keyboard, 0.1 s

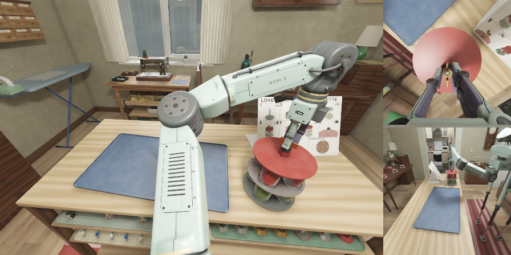R 313 314 375, 0 100 0, 76 0 65, 21. Base. Camera 566, 0 57 82, 100 0 0

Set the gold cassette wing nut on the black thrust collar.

> a1 z40
